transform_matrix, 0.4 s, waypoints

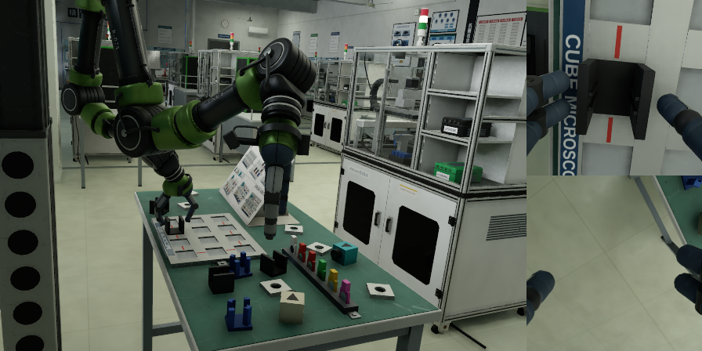R 288 -619 303, 0 0 -100, 46 89 0, 90, tips 0 -54 146, 12 53 147, -12 53 147. L 276 85 49, -2 20 -98, 100 0 -2, 64, tips 0 41 145, 12 -40 147, -12 -40 147. Base. Camera 16 -1213 530, 38 89 -24, 93 -37 7
right matrix: -0.890 0.455 0.000 0.288 0.455 0.890 0.003 -0.619 0.001 0.003 -1.000 0.303; gripper: 0.090; thumb: 0.000 -0.054 0.146; index: 0.012 0.053 0.147; middle: -0.012 0.053 0.147
left matrix: 0.000 1.000 -0.018 0.276 0.980 0.003 0.199 0.085 0.199 -0.018 -0.980 0.049; gripper: 0.064; thumb: 0.000 0.041 0.145; index: 0.012 -0.040 0.147; middle: -0.012 -0.040 0.147
base: 0.000 0.000 0.000

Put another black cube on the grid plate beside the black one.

right matrix: -0.890 0.455 0.000 0.288 0.455 0.890 0.001 -0.619 0.001 0.001 -1.000 0.303; thumb: 0.000 -0.054 0.145
left matrix: -0.266 0.962 -0.065 0.273 0.942 0.274 0.196 0.152 0.206 -0.009 -0.979 0.086; gripper: 0.076; thumb: 0.000 0.047 0.145; index: 0.012 -0.046 0.147; middle: -0.012 -0.046 0.147
